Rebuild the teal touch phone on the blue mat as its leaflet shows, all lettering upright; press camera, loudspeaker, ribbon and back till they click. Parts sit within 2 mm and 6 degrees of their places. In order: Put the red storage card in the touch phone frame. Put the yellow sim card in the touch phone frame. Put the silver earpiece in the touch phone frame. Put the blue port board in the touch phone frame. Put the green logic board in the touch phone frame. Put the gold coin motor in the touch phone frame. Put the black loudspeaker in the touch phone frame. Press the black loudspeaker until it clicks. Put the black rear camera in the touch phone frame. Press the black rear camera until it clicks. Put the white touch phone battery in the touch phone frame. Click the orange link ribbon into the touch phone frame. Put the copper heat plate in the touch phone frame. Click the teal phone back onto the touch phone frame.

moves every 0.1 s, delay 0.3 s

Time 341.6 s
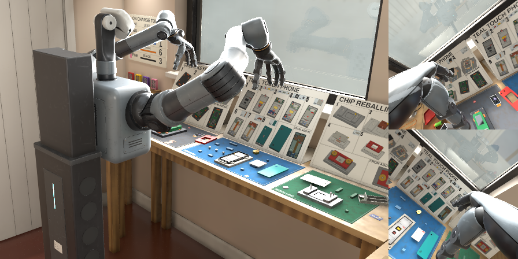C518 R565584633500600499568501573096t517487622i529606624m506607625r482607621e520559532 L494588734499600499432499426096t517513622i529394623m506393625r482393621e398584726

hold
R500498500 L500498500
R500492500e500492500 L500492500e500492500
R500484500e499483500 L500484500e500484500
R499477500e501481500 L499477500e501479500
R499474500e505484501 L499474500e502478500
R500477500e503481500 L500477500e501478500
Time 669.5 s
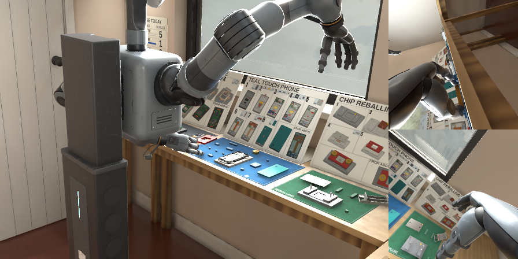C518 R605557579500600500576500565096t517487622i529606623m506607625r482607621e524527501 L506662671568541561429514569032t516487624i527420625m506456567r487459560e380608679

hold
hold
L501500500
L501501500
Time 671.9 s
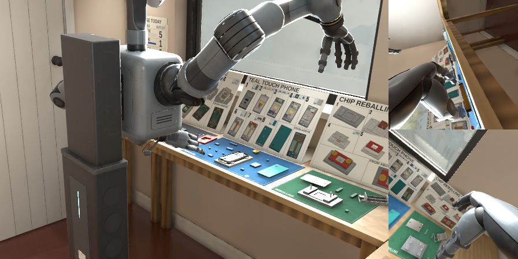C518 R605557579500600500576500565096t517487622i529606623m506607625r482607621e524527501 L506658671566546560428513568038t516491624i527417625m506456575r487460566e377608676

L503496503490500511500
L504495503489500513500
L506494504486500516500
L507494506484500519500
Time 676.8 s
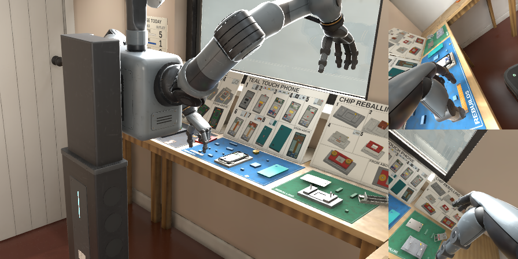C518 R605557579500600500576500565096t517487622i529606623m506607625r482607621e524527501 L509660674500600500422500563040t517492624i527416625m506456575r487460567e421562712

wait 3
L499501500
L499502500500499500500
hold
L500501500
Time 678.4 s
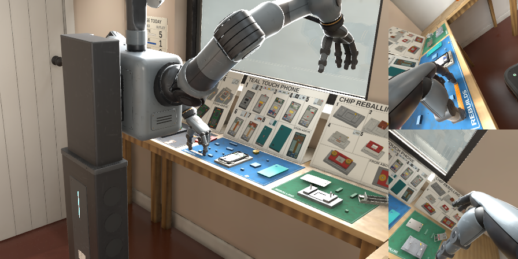C518 R605557579500600500576500565096t517487622i529606623m506607625r482607621e524527501 L509662673500600500422500562041t517493623i527415625m506456575r487460567e422563712

Lt500499500
Lt500497500i500504500
L500501500t500495500i499506500
Lt500496500
L500501500i499505500
Lt500497500i499505500
Lt500497500i499505500
Lt500497500i499505500
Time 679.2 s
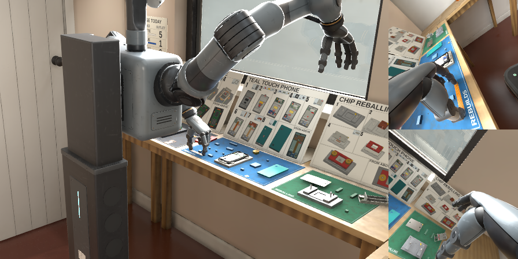C518 R605557579500600500576500565096t517487622i529606623m506607625r482607621e524527501 L509662673500600500422500562037t517491623i527419625m506456575r487460567e422563712

Lt500496500
Lt500499500i500501500
Lt501495500i500505500m500500498r500500498
Lm500500497r500500497
Lm500500497r500500497
Lm500500497r500500497
Lm500500497r500500497
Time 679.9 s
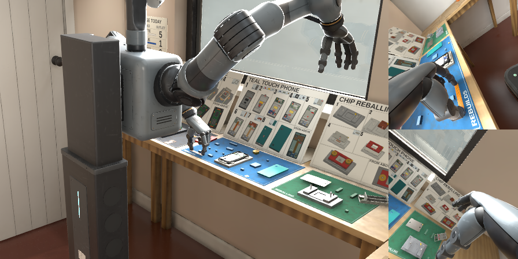C518 R605557579500600500576500565096t517487622i529606623m506607625r482607621e524527501 L509662673501600500422500562033t516489623i526422625m506456575r487460566e422563712

Lm500500497
L499501501
L500500500m500500497r500499498
L500499499500500500500
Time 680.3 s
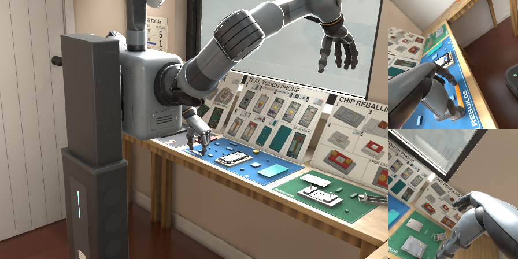C518 R605557579500600500576500565096t517487622i529606623m506607625r482607621e524527501 L509662673501600500422501562033t517489624i526422625m506456570r487460562e422563712

L500497499
L500495500
L500493500
L500491500
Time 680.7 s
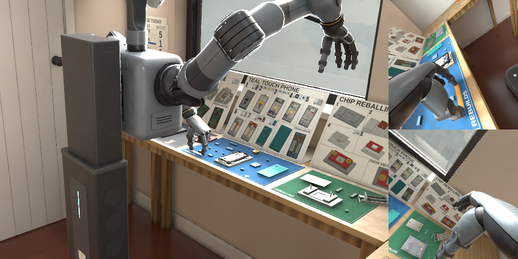C518 R605557579500600500576500565096t517487622i529606623m506607625r482607621e524527501 L509662673501600500422501562033t517489624i526422625m506456567r487459560e422563712

L500490500
L500491500
L500495500
L500498500
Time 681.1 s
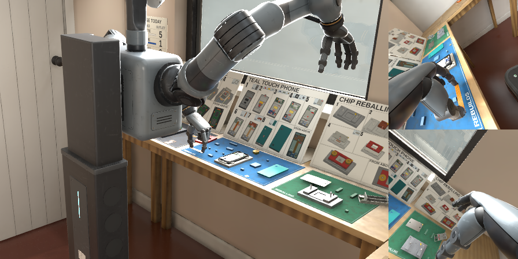C518 R605557579500600500576500565096t517487622i529606623m506607625r482607621e524527501 L509659673501600500422501562033t517489624i526422625m506456567r487459559e421562712

hold
hold
L504498499500495500500
L509495496500489500500
L514493492499482501500
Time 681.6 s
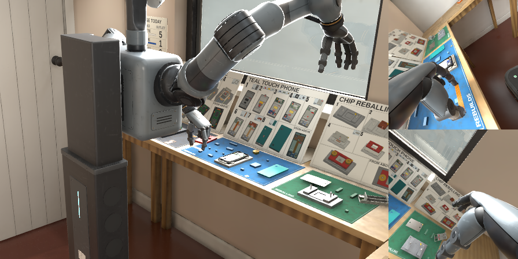C518 R605557579500600500576500565096t517487622i529606623m506607625r482607621e524527501 L509657673501600500422501562033t517489624i526422625m506456567r487459559e420560711

L517492490499476501500
L519492488499473500500
L520494488499473499500
L521496488500473499500
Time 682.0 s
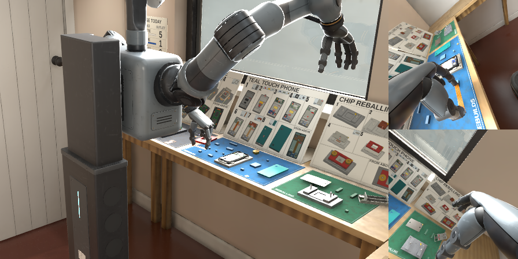C518 R605557579500600500576500565096t517487622i529606623m506607625r482607621e524527501 L513655672500600500413500549033t517489624i526422625m506456567r487459559e419564712

L521498489500472499500
L520499488499472499500e524530495
L519500487499472500500
L519501487499473500500
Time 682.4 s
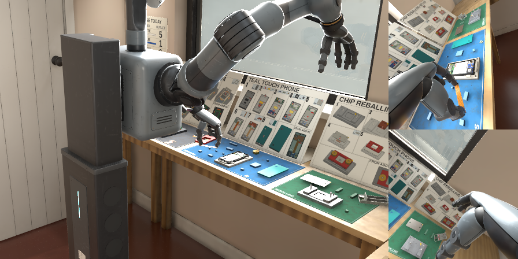C518 R605557579500600500576500565096t517487622i529606623m506607625r482607621e524527501 L521652667499600499401499512033t517489624i526423625m506456567r487459559e422577711

L519502487499473500500
L519503487500473500500
L518506487500473500500e538524481
L517507487500474500500e536521480
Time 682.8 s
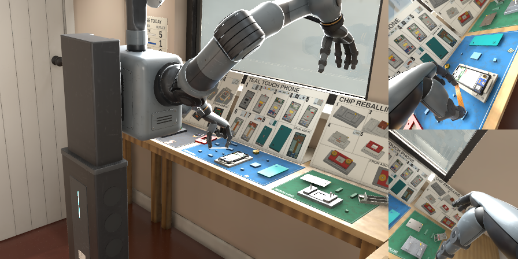C518 R605557579500600500576500565096t517487622i529606623m506607625r482607621e524527501 L530652662500600497404499470033t517489624i526423625m506456567r487459559e433590709

L516507488500477500500e532519479
L512505491500482500500
L507503494500488499500
L503502497
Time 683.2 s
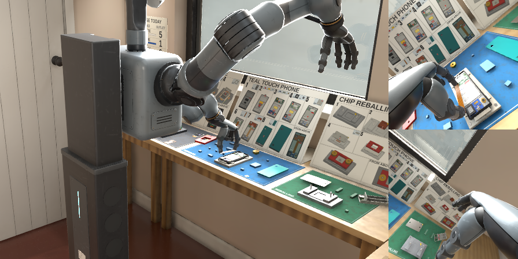C518 R605557579500600500576500565096t517487622i529606623m506607625r482607621e524527501 L538654657502600497424499435033t517489624i526422625m506456567r487459559e449600701

L500501499500499500500
hold
L500500500
hold
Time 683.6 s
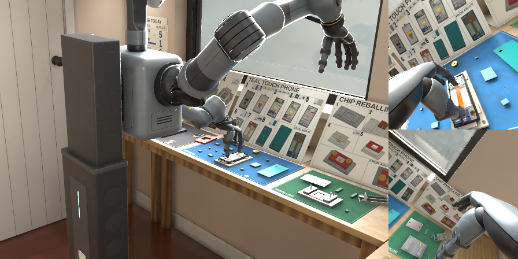C518 R606557579500600500576500565096t517487622i529606623m506607625r482607621e524527501 L542656654503600497438500422033t517489624i526422625m506456567r487459559e456605695

L501501501501500502500
L501502502502500503500
L501502502
L500502501500500501500
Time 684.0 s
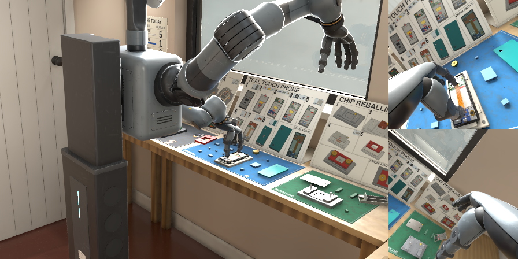C518 R605557579500600500576500565096t517487622i529606623m506607625r482607621e524527501 L542656654502600497438499422033t517489624i526422625m506456567r487459559e456605695

L500502501
L500502500
hold
hold
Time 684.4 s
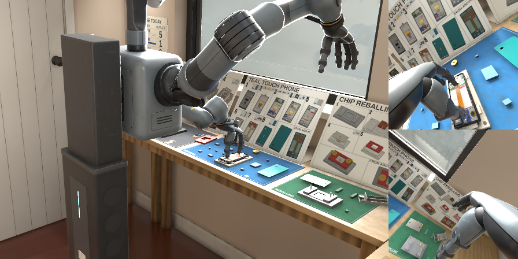C518 R606557579500600500576500565096t517487622i529606623m506607625r482607621e524527501 L542657655499600498438498422033t517489624i526422625m506456567r487459559e458605695

hold
hold
L499500499500499500500
hold
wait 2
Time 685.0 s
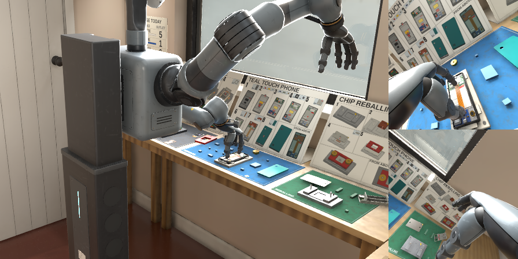C518 R605557579500600500576500565096t517487622i529606623m506607625r482607621e524527501 L542657655499600498438498422033t517489624i526422625m506456567r487459559e458605695

L500501500
L500504500501500500500
L500506500
L500507500501500500500
L500509500
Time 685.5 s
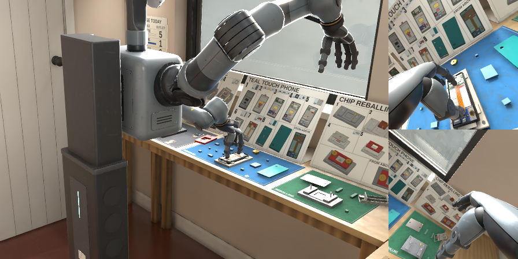C518 R605557579500600500576500565096t517487622i529606623m506607625r482607621e524527501 L542658655499600498438498421033t517489624i526422625m506456567r487459559e458606694

L499510500
L499511500
L499511500
L499512500500500501500
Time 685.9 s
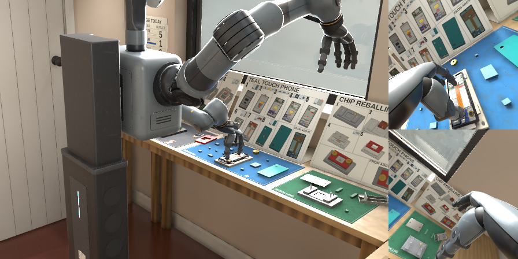C518 R605557578500600500576500565096t517487622i529606623m506607625r482607621e524527501 L542658655500600500438500421033t516489623i526423625m506456567r487459559e458606694

hold
hold
hold
L499505500m500500501r500500501
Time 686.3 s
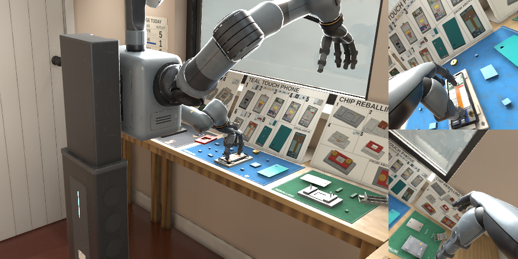C518 R605557578500600500576500565096t517487622i529606623m506607625r482607621e524527501 L543659655501600500438501421034t516490623i526423625m506456567r487459559e458606694

L499500500t501496500i500500499m500500504r500500503
L499499500t501499500i500497500m500500506r500501506
L499499500i500496500m500500506
L499497500i500496500m500500505r500501504
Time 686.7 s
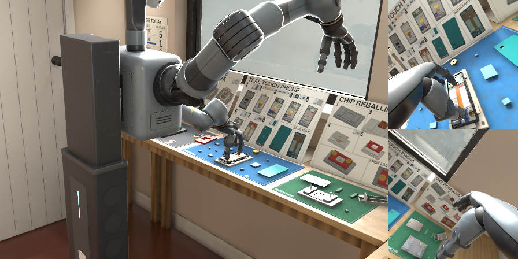C518 R605557579500600500576500565096t517487622i529606623m506607625r482607621e524527501 L542658655500600500438500421033t516489623i526423625m506456567r487459560e458606694

L499495500r500500502
L498492500i500499500m500500501
L497490501
L495490502500500501500
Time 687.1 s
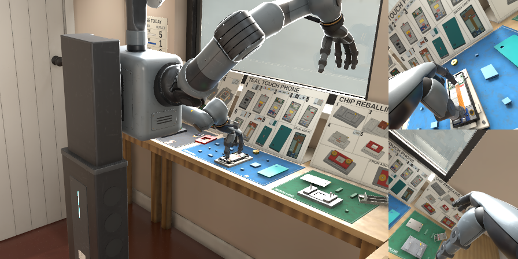C518 R605557579500600500576500565096t517487622i529606623m506607625r482607621e524527501 L542657655500600500438500421034t517488623i527419625m506456575r487460566e458606694

L494490502
L495492501t500501500
L496495500
hold
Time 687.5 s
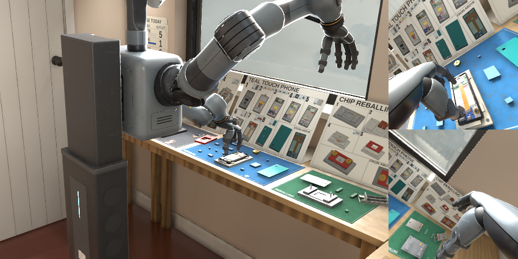C518 R606557579500600500576500565096t517487622i529606623m506607625r482607621e524527501 L540654655499600500438499421035t517488623i527418625m506456575r487460567e457605695

hold
hold
L493497508499506501500t500495500i500506500e488491511
L485493518499513500500t500489500i499511500e472483522
L475492531500521500500t500488500i499512500e450474531
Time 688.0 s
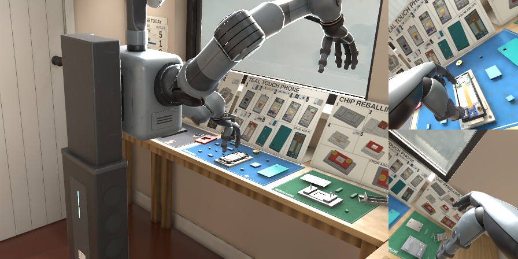C518 R605557579500600500576500565096t517487622i529606623m506607625r482607621e524527501 L539652655499600500438499421035t517489623i527418625m506456575r487460567e456605696

L466493539500528500500t500490500i499512500e432465531
L460495542500532500500t500491500i499510500e420456525
L458498541500533500500t500492500i500505500e420449514
L457500540499532500500t500498500i499505499
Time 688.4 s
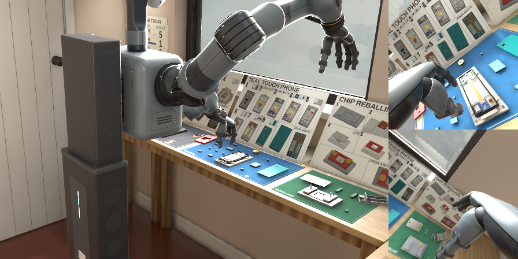C518 R606558579500600500576500565096t517487622i529606623m506607625r482607621e524527501 L533649662498600500425499434021t517480624i526428625m506456575r487460567e445598704

L458500538499531500500t501487496i499516494m500500497r500500498
L462500534499529500500t500498500i500501500m500499500r500501500
L466500530499525500500t501493499i500504499m500500499r500500499
L468500527500522500500t500504502i501492503m500500501r500500501
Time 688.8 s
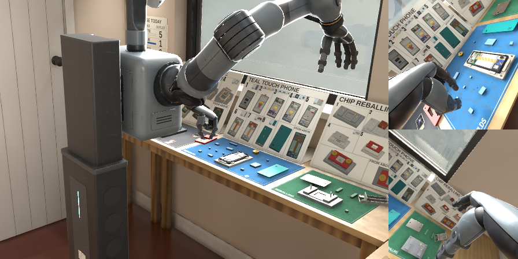C518 R605557579500600500576500565096t517487622i529606623m506607625r482607621e524527501 L515648679498600500403499476008t517471624i525437625m506456575r487460567e412578709

L471500524500520500500m500500501
L473500522500519501500
L474500520500519501500
L473504520499520501500
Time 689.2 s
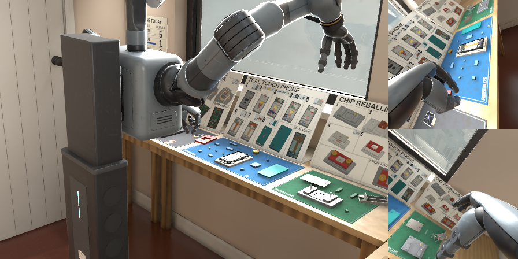C518 R605557579500600500576500565096t517487622i529606623m506607625r482607621e524527501 L499648692499600500401499514000t517465623i524443623m506456574r487460566e397559704

L470511521499522501500
L471515519499522500500
L478514514499517500500
L486511508499510501500
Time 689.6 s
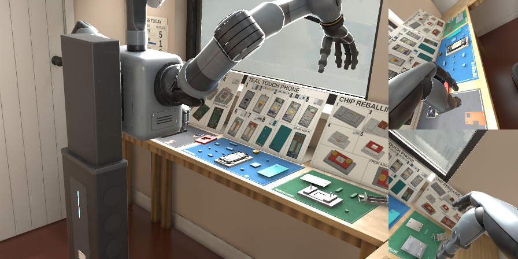C518 R605557579500600500576500565096t517487622i529606623m506607625r482607621e524527501 L487649701499600501409499542005t517469624i525438625m506456575r487460567e393553701

L494505504
Le505498502
hold
hold
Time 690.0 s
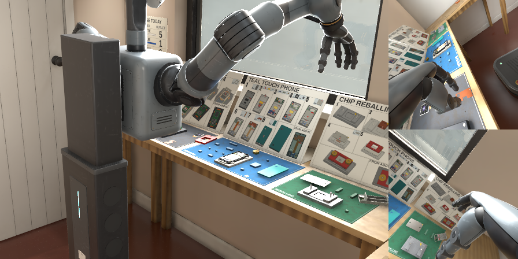C518 R605557579500600500576500565096t517487622i529606623m506607625r482607621e524527501 L477654707500600500422500562005t517469624i525438625m506456575r487460567e394554701

hold
hold
L500503496
L500507492
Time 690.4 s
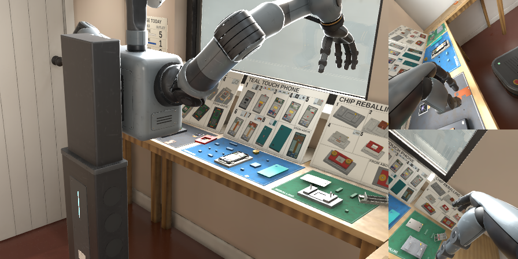C518 R605557579500600500576500565096t517487622i529606623m506607625r482607621e524527501 L477655707499600500422500563005t517469624i525438625m506456575r487460567e395553702

L500512489
L501514489
L500511492500500499500
L500507497
L500504499
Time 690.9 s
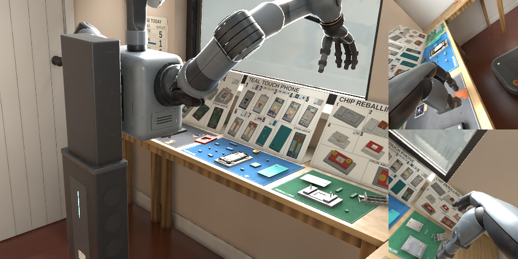C518 R605557579500600500576500565096t517487622i529606623m506607625r482607621e524527501 L477658704499600500422500563005t517469624i525438625m506456575r487460567e395554702

L500501500
hold
hold
hold
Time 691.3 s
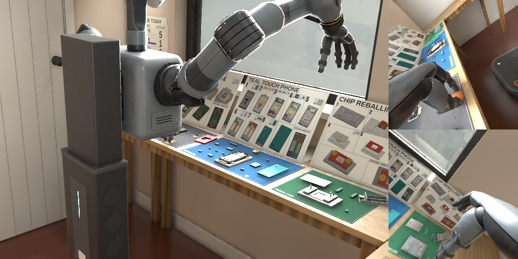C518 R605557579500600500576500565096t517487622i529606623m506607625r482607621e524527501 L477661702500600500422500563005t517469624i525438625m506456575r487460567e396556703

L500501500
hold
L500502501
hold
L500501500
L500501499
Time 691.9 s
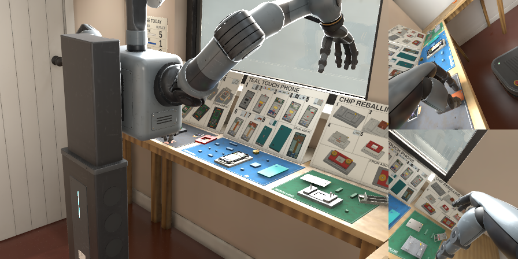C518 R605557579500600500576500565096t517487622i529606623m506607625r482607621e524527501 L477661702500600500422500563005t517469624i525438625m506456575r487460567e396556703

L500502499
hold
L500500500t499500500
hold
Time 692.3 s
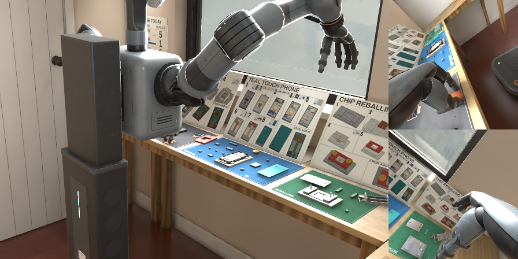C518 R605557579500600500576500565096t517487622i529606623m506607625r482607621e524527501 L477662702500600500422500563005t517469624i525438625m506456575r487460567e396556703

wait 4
L499501500t500495500i499504500
Lt500494500i499505500
Lt500494500i499506500
Lt500493500i499506500
Lt500493500i499506500
Lt501496499i500503499
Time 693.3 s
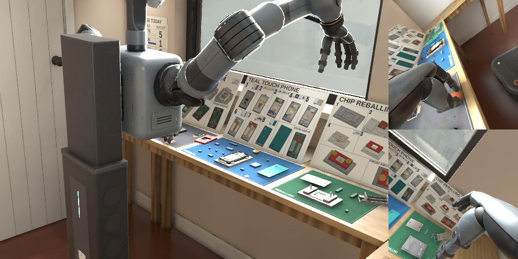C518 R605557579500600500576500565096t517487622i529606623m506607625r482607621e524527501 L477662703500600500422500563002t516467624i525441625m506456575r487460567e396556703

Lt501493497i499506497m500500498r500500498
Lt501494498m500500497r500500497
Lt501492499i500504499
Lt501493499i500502500m500500498r500499498
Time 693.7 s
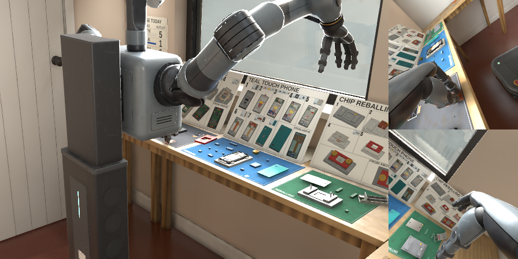C518 R605557579500600500576500565096t517487622i529606623m506607625r482607621e524527501 L477662703500600500422500563000t516462625i524447626m506456575r487460567e396556703

Lt501495499i500501500m500501500r500499500
L501502500t501497499i500499500m500500501r500500501
Lm500500502r500501502
Lt501494499i500504499
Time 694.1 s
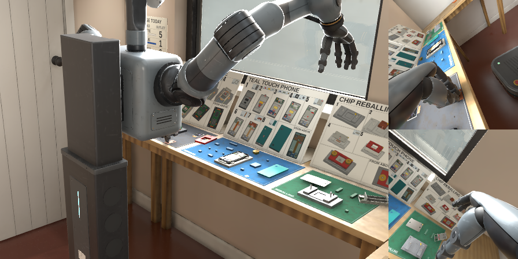C518 R605557579500600500576500565096t517487622i529606623m506607625r482607621e524527501 L477662702500600500422500563000t516460624i524450625m506456572r487460564e396556703

L500500500t501491497i499508497m500500498r500500499
L499498499m500500497r500500497
L499495499t501496499i500503499m500500497
L499492500t502495499i500504499m500500499r500499499
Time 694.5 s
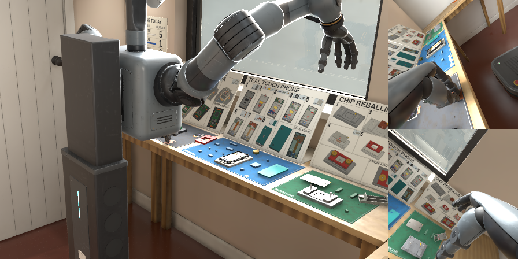C518 R605557579500600500576500565096t517487622i529606623m506607625r482607621e524527501 L477662702500600500422500563000t516460624i524449625m506456573r487460565e396556703

L500490500
L500488500t502496499i500504499
L500487500t501499500i500501500m500500502r500500502
L500487500m500500503r500501503
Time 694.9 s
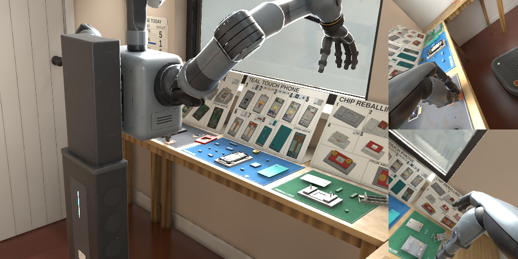C518 R605557579500600500576500565096t517487622i529606623m506607625r482607621e524527501 L477660702500600500422500563000t516458624i524449625m506456570r487460562e395555703

L500491500m500500503
L500496500t501498499i500502499m500500502r500500502
Lr500500501
Lt501497499i500503499
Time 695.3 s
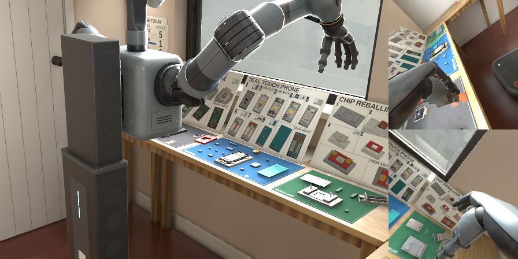C518 R605557579500600500576500565096t517487622i529606623m506607625r482607621e524527501 L477655702500600500422500563000t516459624i524448625m506456572r487459564e393553701

Lt501495499i499505499m500500499r500500499
Lm500500498r500500498
Lt501497499i499504499
Lt501499499i500501500m500501500r500500499
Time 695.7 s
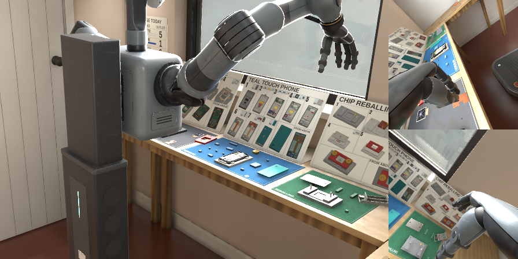C518 R605557579500600500576500565096t517487622i529606623m506607625r482607621e524527501 L477654702500600500422500563000t516459624i524448625m506456574r487460566e393552701

Lm500500501r500500501
Lt502497499m500500502r500500502
Li500502499
hold
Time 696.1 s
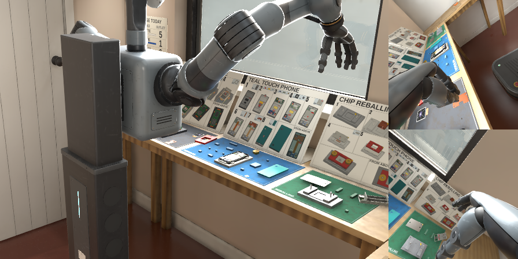C518 R605557579500600500576500565096t517487622i529606623m506607625r482607621e524527501 L477654702500600500422500563000t515459624i524449625m506456572r487460564e393552701

hold
Lt501497499i500499500
hold
Lt501497499
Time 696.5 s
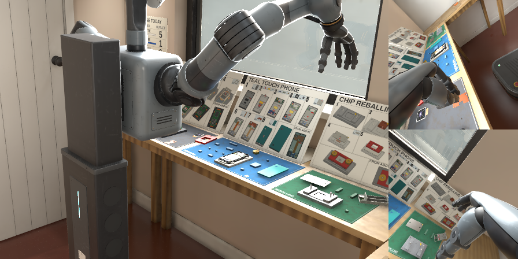C518 R605557579500600500576500565096t517487622i529606623m506607625r482607621e524527501 L477654702500600500422500563000t515461624i524451624m506456574r487460566e393552701

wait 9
Lt501497499
Li500498500
hold
hold
Lm500500499r500500499
hold
hold
hold
L501502500501500501500
L501505499t501501499i501494501m500500501
L502509498501501501500t500506499i501489501r500500501
L502511498502501502500t500509500i501486501
L502512498t500507500m500500501r500500501
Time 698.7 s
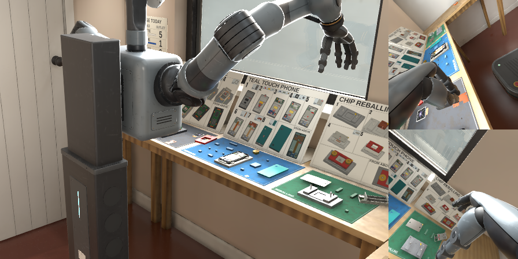C518 R605557579500600500576500565096t517487622i529606623m506607625r482607621e524527501 L477654702500600500422500563000t515461624i524451624m506456573r487460565e393553701

L502511499501501501500i501495500r500500501
L501508500t501501500
L500505500t501500500
hold
